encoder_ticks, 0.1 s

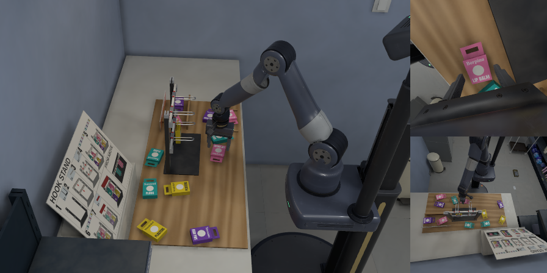R joints 31 45 93 0 41 69, 436 -227 54, 0 0 -100, 98 -18 0, 70. Torso joints 554. Base. Camera 498 1147 1277, 0 -76 -65, -100 -2 3
2402,2560,3108,2047,2520,2838,70,554,0,0,2048

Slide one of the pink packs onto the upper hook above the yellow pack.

2402,2568,3110,2048,2511,2839,70,554,0,0,2048
